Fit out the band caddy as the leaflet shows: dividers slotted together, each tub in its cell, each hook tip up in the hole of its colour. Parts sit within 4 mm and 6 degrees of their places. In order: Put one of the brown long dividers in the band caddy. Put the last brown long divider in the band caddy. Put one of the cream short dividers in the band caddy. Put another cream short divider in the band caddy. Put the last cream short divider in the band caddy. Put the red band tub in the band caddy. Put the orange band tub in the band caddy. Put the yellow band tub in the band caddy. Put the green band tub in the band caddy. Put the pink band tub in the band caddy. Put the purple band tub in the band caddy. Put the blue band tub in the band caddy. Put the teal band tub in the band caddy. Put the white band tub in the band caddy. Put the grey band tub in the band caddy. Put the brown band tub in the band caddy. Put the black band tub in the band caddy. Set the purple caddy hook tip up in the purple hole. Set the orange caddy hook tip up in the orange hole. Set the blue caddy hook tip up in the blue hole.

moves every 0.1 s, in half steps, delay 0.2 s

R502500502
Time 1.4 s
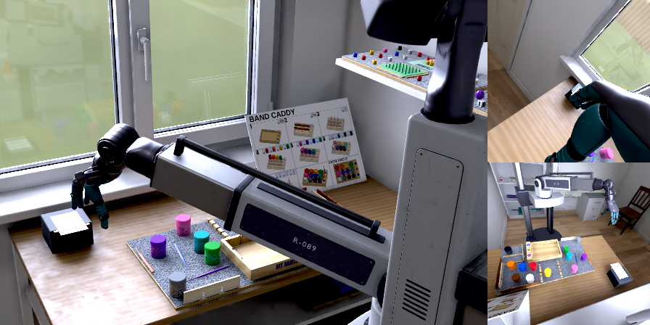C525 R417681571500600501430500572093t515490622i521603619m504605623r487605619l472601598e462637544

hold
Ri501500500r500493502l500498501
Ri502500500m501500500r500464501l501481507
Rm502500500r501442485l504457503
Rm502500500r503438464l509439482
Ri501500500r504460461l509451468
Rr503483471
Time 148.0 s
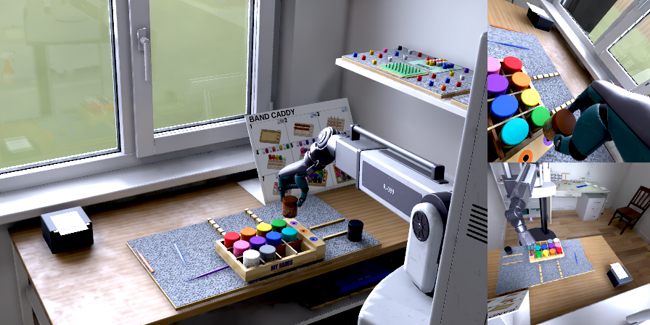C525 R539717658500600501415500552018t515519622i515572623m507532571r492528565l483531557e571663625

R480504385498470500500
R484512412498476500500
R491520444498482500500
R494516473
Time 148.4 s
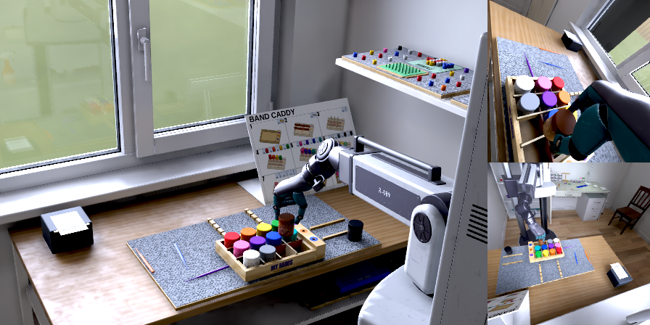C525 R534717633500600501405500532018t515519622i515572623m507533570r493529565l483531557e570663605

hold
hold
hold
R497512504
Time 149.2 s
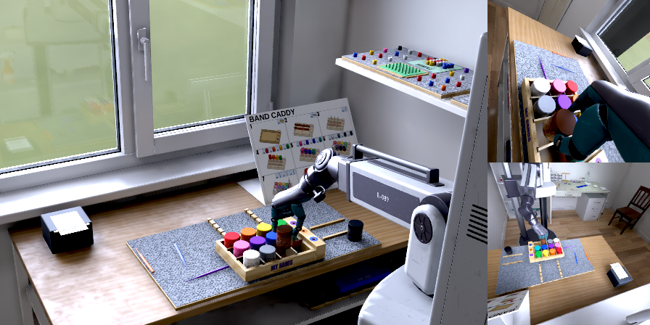C525 R533722628500600500404500527018t515519622i515572623m507533570r493529565l483531557e569667601

R500544500t500512497i501489498
R500532500t500504500i500496500
R500518502t500499500i500501500r500499500
R500506502r500500499
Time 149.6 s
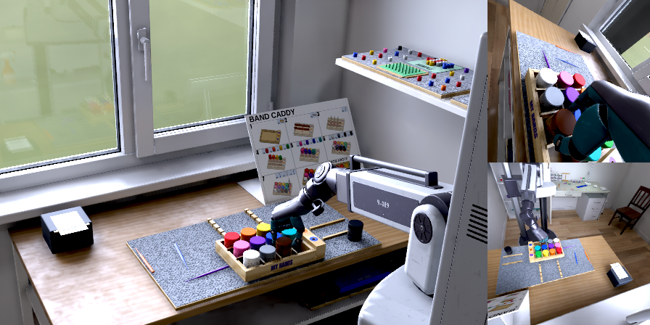C525 R533733628500600500404500527018t515519622i515572623m507533570r493529565l483531557e569675602

Rt500499500i501500500r500500499
Ri500501500r500501500
Rt500497500i500503500
Rt500494500i500508500m500500504r500500503l500500503
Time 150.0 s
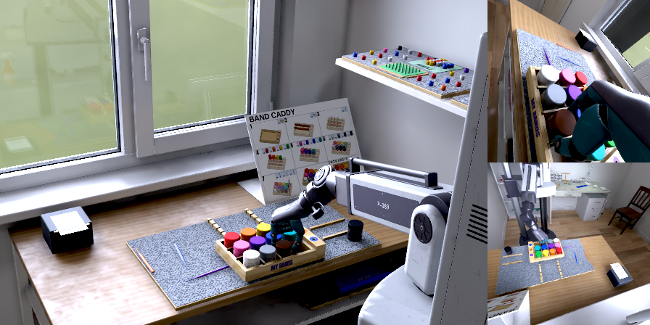C525 R533734628500600500404500527021t515517622i515574623m507533570r493528565l483531557e569677602

Rt500493500i500509500m500501505r499499505l499500505
R502478502t500496500i500506500m500502511r499501509l500499507
R509452507t500500499m500501506l500501508
R544452529t500502500m500500508
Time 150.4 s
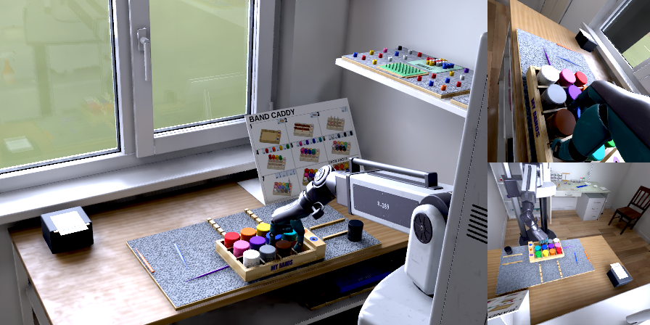C525 R533734628500600500404500527031t515511622i515582623m507533574r492528569l482531561e569677602

R585470554m500501506r499502504
R608486570m499502507l500501502
R614496573l500501502
R614500573l500501502
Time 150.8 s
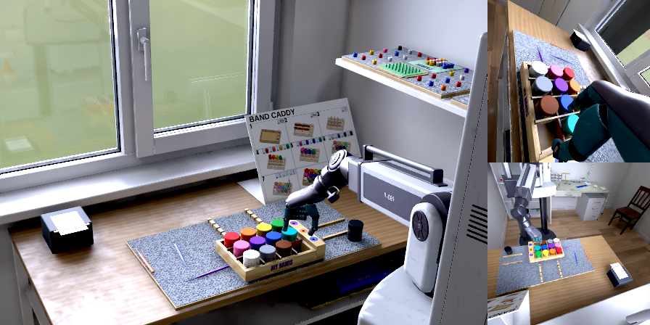C525 R543725634500600500404500527031t515512622i515583623m507534582r492530576l483531567e577670607

R614502573m500501501l500501502
R612502573
R612504573l500500502
R586516556
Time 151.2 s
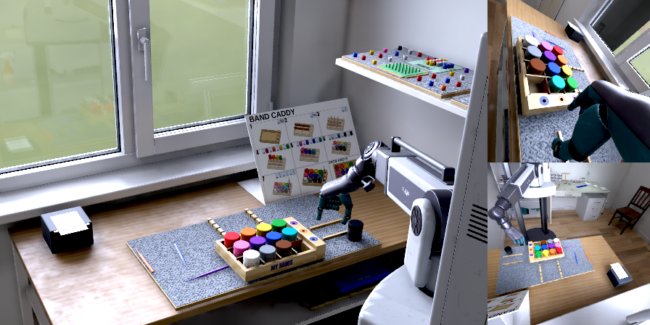C525 R571725651499600500404499527032t515512622i515583623m506536587r491531578l482532569e597670621

R553530535
R525526518
hold
hold
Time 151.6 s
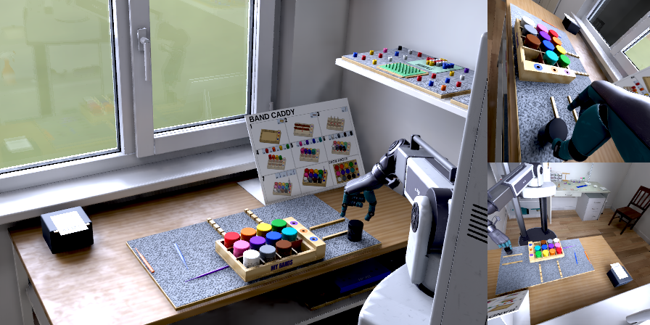C525 R588729662500600500404500527032t515513622i515583623m506536587r491531578l482532570e613673633

hold
hold
hold
hold
hold
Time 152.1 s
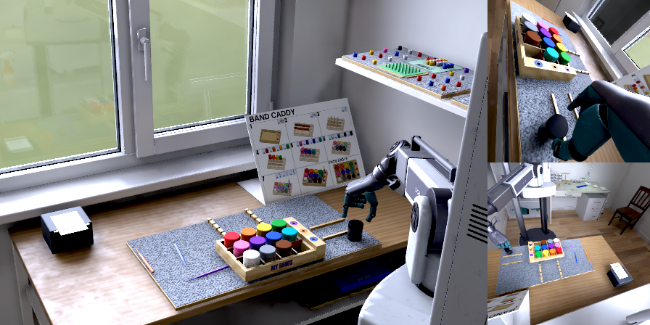C525 R588729662500600500404500527032t515513622i515583623m506536587r491531578l482532570e614674634

hold
R496512499
R496524499t500501500
R498528500t500505500i500497500
R498524500t500508500i500493500
R498518500t500510500i500490500
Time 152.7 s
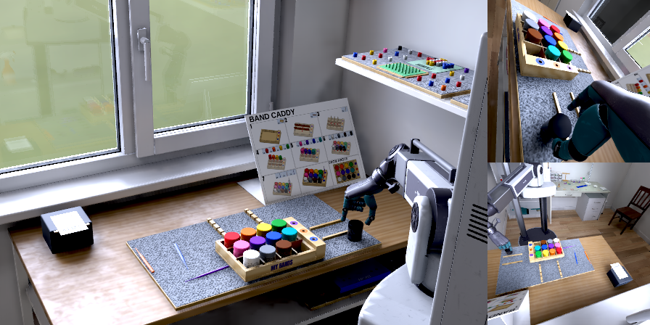C525 R588733662500600500404500527031t515513622i515583623m506536587r491531578l482532570e613676633

R498510502t500508500i500490500
R500504502i500497500
Rt500498499i500494499m500500499
Rt501504498i501488499m500498496r501499496l501500497
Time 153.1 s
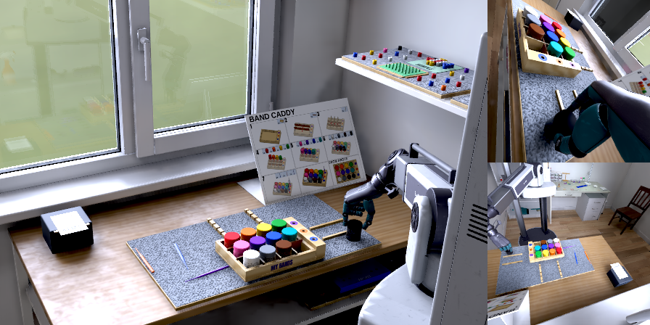C525 R588736662500600500404500527021t515520623i515575623m506536587r491531578l482532570e613679634

Rt501510497i502482498l501499496
R498496500t501513497i501486498m500498496r500499496l502499496
R496474499t501518496i501483497m501498496r500499496l501499496
R492450497m501498496r500499496l501500496
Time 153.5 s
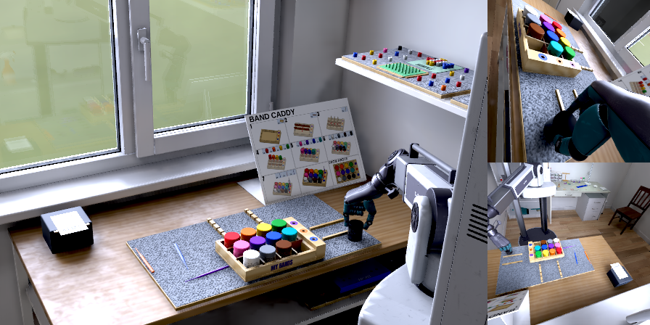C525 R588736662500600500404500527020t515518622i516571623m506535584r492531575l483532567e613680634

R472428483m500499496r500499496l501499496
R448418469t501516496m500499496r500499496l501500496
R425438452m500499496r500499496l501500496
R406466441m500499496r500499496
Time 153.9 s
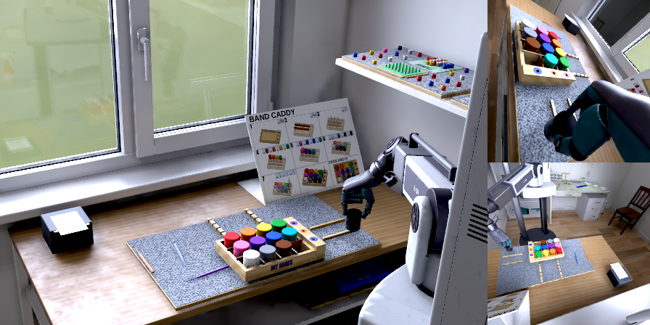C525 R584724659500600500404500527019t515518622i514571623m507533579r492530571l484531562e611671632

R399484435m500499496r500499496l500500498
R397496435m500499496r500500496l500500498
R399502435
R403504438t501516497m500500497r500500497
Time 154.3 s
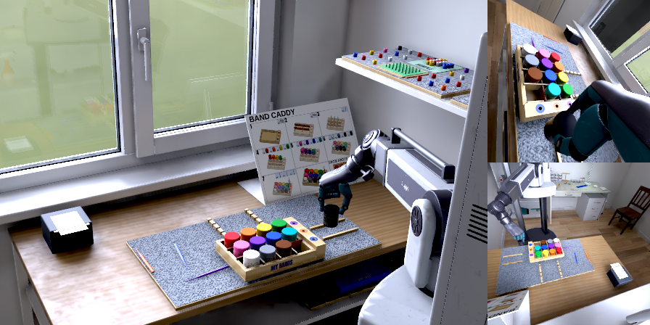C525 R567717648501600500404501527018t515518622i514571623m507532575r492528568l484531558e595663619

R426512454
R454520470
R478516486t501517496m500501498r500501498
hold
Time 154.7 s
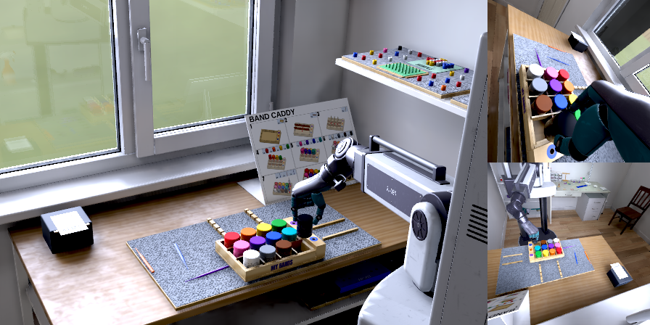C525 R547718635501600500404501527018t515518622i514571623m507532571r492528565l484531556e580663607

hold
hold
hold
hold
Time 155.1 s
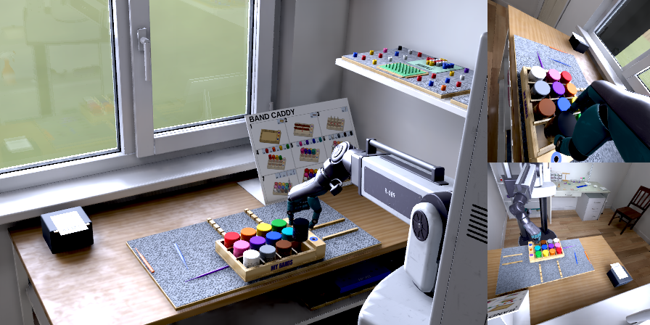C525 R544720633500600500404500527018t514518622i514571623m507532570r492529565l484531556e578665605

R500500502
R502500502
hold
R500500502
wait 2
R497512504
R495524503
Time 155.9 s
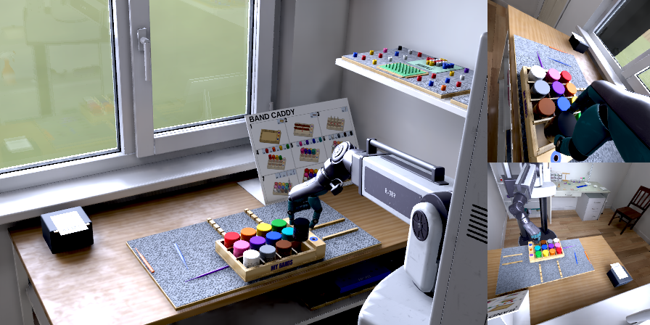C525 R544720634500600500404500527018t514518622i514571623m507532570r492529564l484531556e578665606

R495536503
R498544502
R500546500
R500544500t501512498i502487498
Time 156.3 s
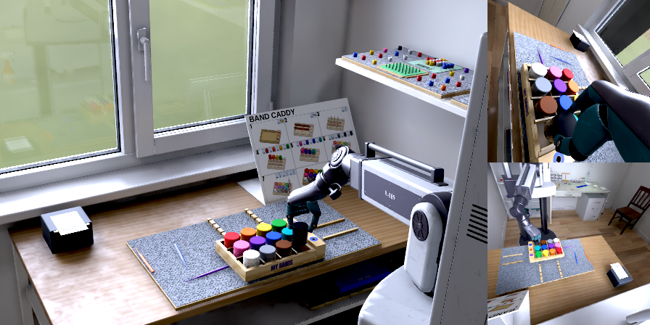C525 R544724634500600500404500527018t514518622i514571623m507532570r492529564l484531556e577669606

R500532502t500504500i501496500r500500499
R500520502t500499500i500501500r500499500
Rr499500500
Rt500499500r500500499
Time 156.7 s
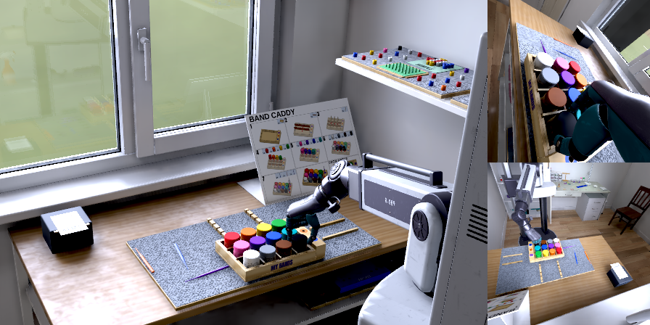C525 R544733634500600500404500527019t514518622i515572623m507532570r492529565l484531556e577676607

Ri500501500r500501499
Rt500497500i500503500
Rt500494500i500509500m500500504r500500503l500499503
Rt501494500i500509500m500501507r499501507l499500508
R498498500t501497500m499502512r499501506l499500507
R498488500t501500500i500502500m499502508l499502510
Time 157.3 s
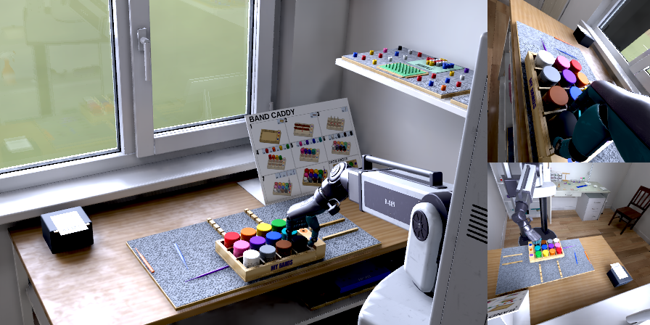C525 R544734634500600500404500527025t514514622i515577623m507533570r492529565l483531556e577677607

R500476502t500502500r500501503
R500468502m500501503r500501503
R500464502m500501503r500501503l500501504
R500468502m500501503r500501503
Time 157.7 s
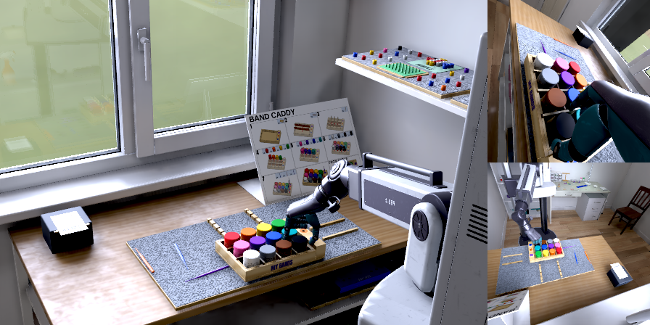C525 R544732634500600500404500527032t515511622i515583623m506534581r492530573l482531566e577675606

R500478500m500501503
R498488500m500501503
R498496502m500501503r500500501
hold
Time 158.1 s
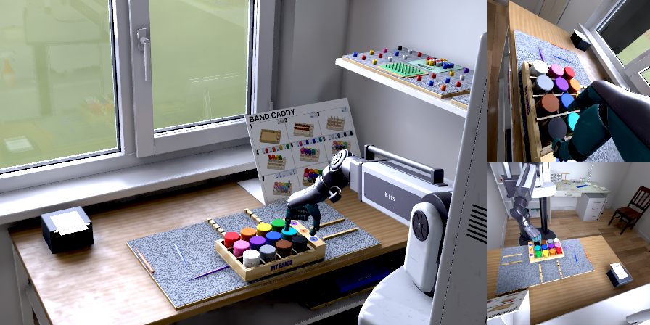C525 R544725634500600500404500527031t515513622i515583623m506535584r492532577l481532570e578669606

hold
B500501500
B503507500
B508518500
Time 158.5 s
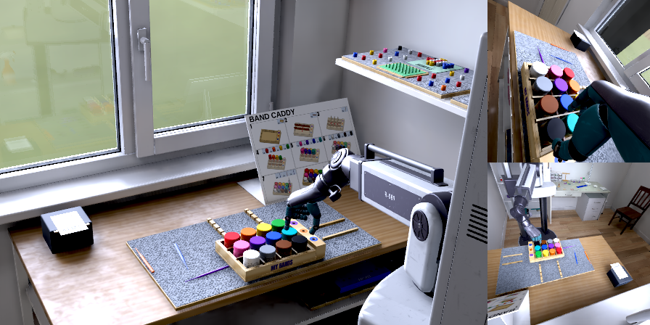C525 R544724634500600500404500527032t515513622i515583623m506536587r492532578l482532570e577669606

B513531500
B517542500
R496500499500500500500 B520550500
R498500500 B522554500
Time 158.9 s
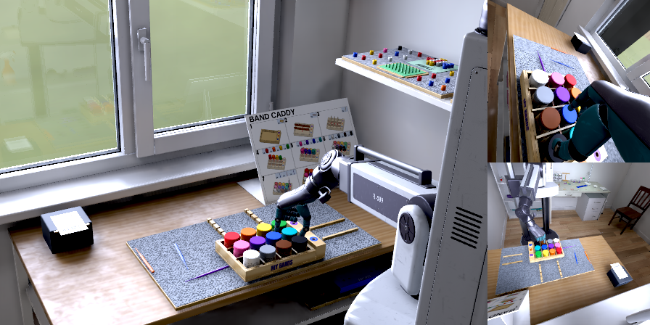C525 R534725630500600500404500527032t515513622i515583623m506536587r492532578l482532570e570669603

B524556500
B524556500
B522553500
B519547500
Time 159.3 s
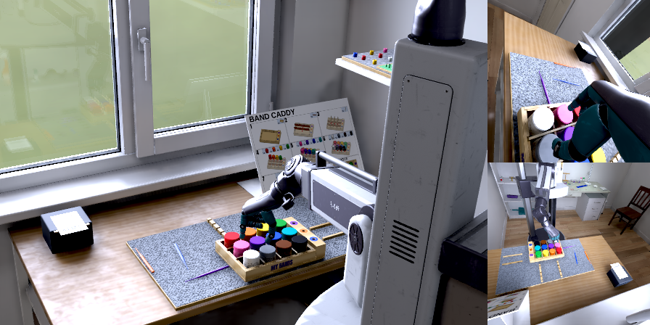C525 R510724620500600500404500527032t515513622i515583623m506536587r492532578l482532570e547669594

B515537500
B511526500
B506514500
hold
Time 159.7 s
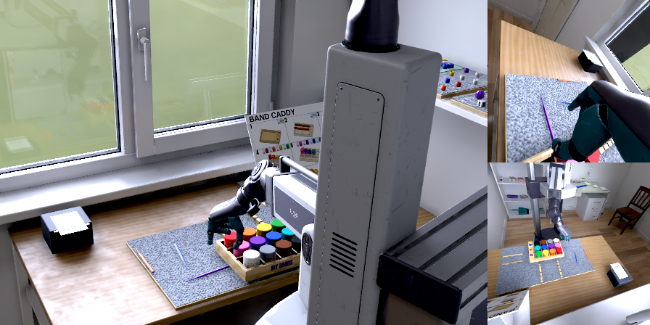C525 R491724612500600500404500527032t515513622i515583623m506536587r492532578l482532570e527669586

hold
hold
hold
hold
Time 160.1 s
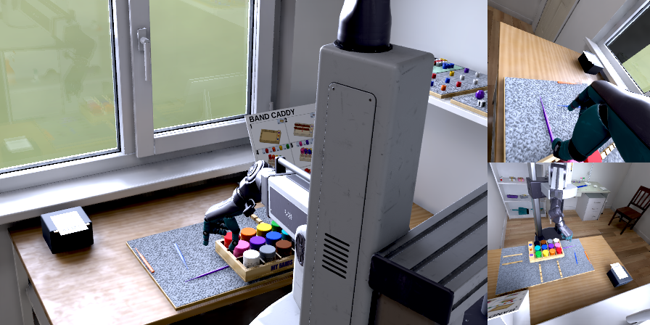C525 R490724612500600500404500527032t515513622i515583623m506536587r492532578l482532570e523669584

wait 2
Rt500499500i500501500
Rt500494501i500506499
Rt500487501i500514498
Rt500481500i501518496
Rt500483499i501515496
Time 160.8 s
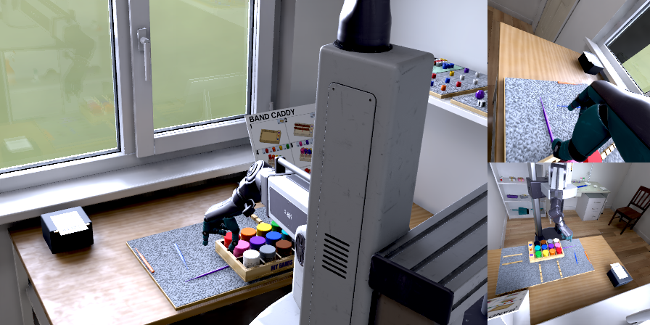C525 R489724612500600500404500527034t515511622i515584623m506536587r492532578l482532570e523669584

hold
hold
hold
hold
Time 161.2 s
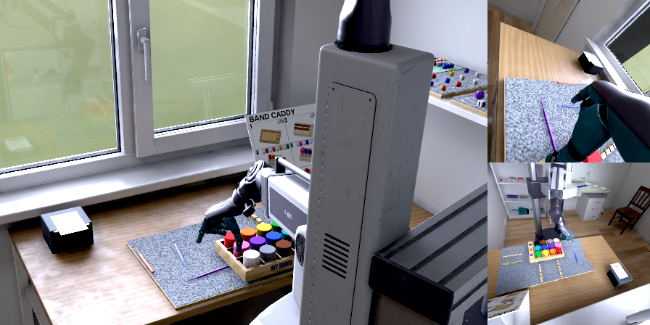C525 R489724612500600500404500527062t515492622i516603619m506536587r492532578l482532570e523669584

R497512504500512500500t501504500i500497501
R493524505500528500500t500507500i499494502
R491538505500544500500t500510500i499491503
R489548506500556500500t500510500i500490503
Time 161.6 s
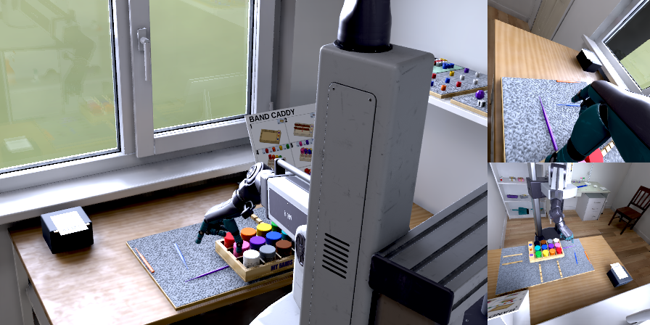C525 R489726612500600500406500533062t515492622i516602619m506536587r492532578l482532570e523670584

R487552508500560500500t500510496i500490498
R489548508500558500500t500511489i500489492
R493540505500548498500t500510487i500489486
R496530501502534498500t500509489i501490486
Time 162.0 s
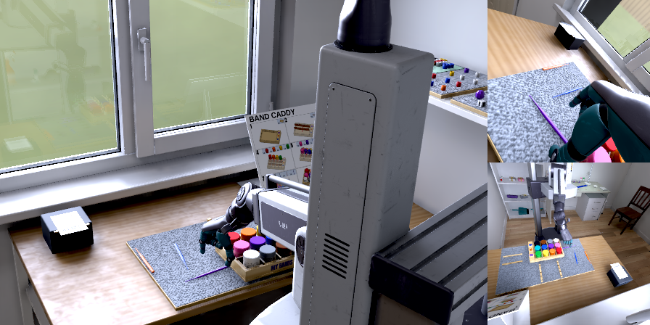C525 R487736614500600499426500567043t515505620i515589621m506536587r492532578l482532570e518677576

R498514502502518500500t501509493i502490491
Rt502509495i502490496
Rt502510496i502491498
Rt501511497i501491499
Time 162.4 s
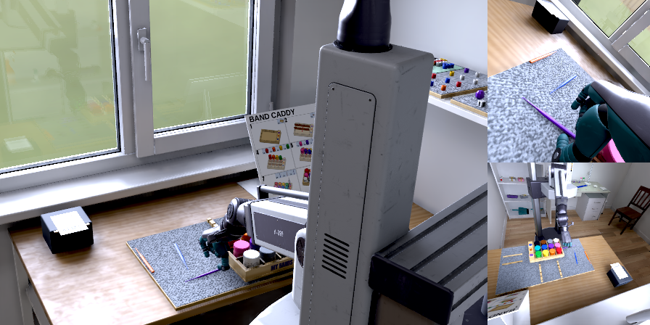C525 R486741614499600500442500582024t516517607i516576606m506536587r492532578l482532570e514682572

Rt500511499i500495500
Rt500508500i500496500
Rt500504500
Rt500496499i500497499m500499498r500499498l501500499
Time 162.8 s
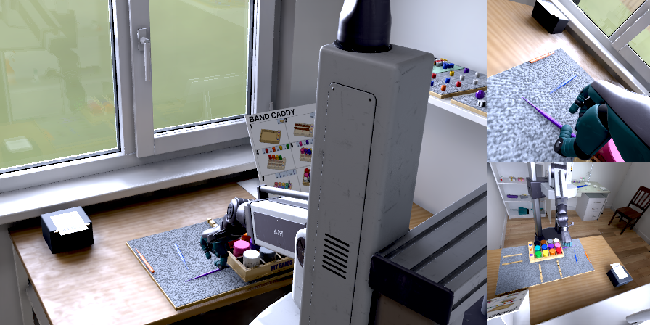C525 R486741614500600500442500582007t517530604i518567605m506536587r492532578l482532570e514682572

Rt500495500i500499500m499500500r499500500l501500501
Rt500499500i500497500m500500501
Rt500503501m500501501
Rt500504500
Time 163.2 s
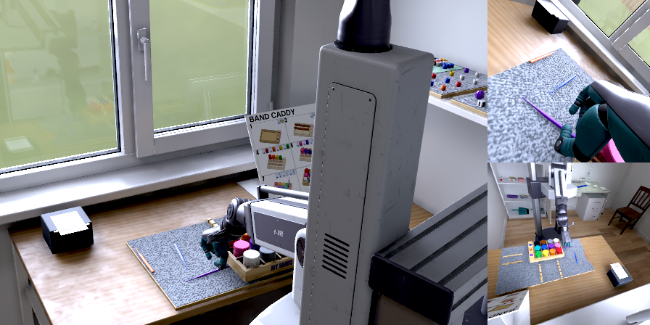C525 R486741614500600500442500581007t517528604i518565605m506536586r491531578l482532570e514682572

R498502500t501502499i501497498m500500499r500499498l501500499
R492502497500502500500t500499500i500500499m500500501r500500499l500501500
R487502494498504498500t500499500m500500501
R480508489t500501500
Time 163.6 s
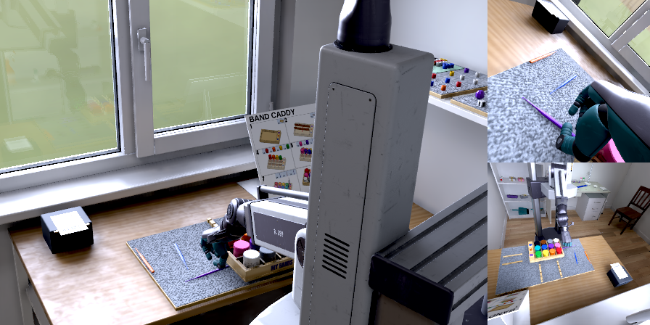C525 R486741614500600500442500582002t518532604i519562604m506536586r491531578l482532570e514682571

R472516483500500500500t500502500
R474522484
R478522486
R485522492
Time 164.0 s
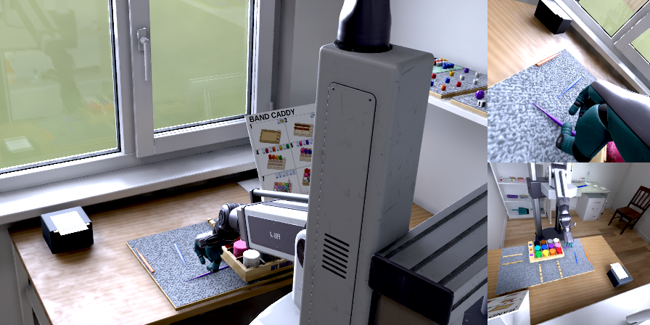C525 R481744611500600500443500582002t518533604i518563604m506536587r491532578l481533570e510684569

R492520497
R496516499
R498514500
R500510500
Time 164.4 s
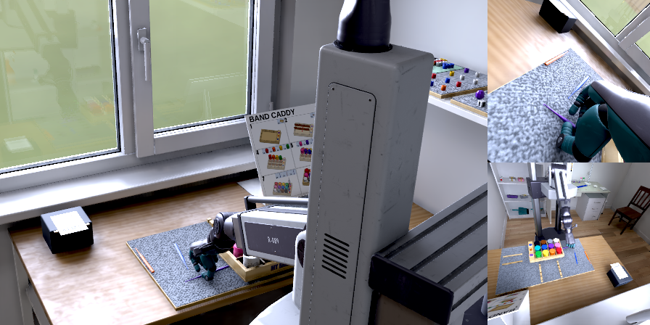C525 R479748609500600500443500582001t518533604i518563604m506536587r491532578l481533570e507687568

R500506502
hold
Ri500500501
Rt500504500i500497500
Rt500505500i501496500
